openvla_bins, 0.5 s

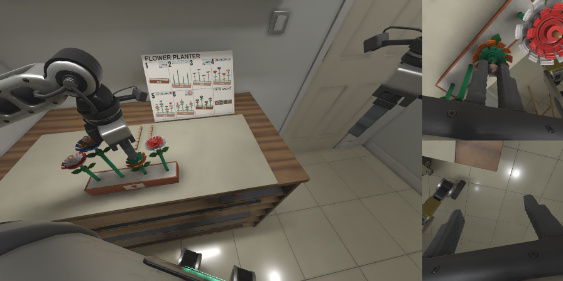R 345 -41 314, 0 67 74, 82 -42 38, 78. L -219 31 384, 0 68 74, 64 57 -52, 14. Base. Camera 469, 0 -68 -74

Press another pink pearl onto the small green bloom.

128 128 128 128 128 128 182 128 132 133 128 128 128 18 128 128 128
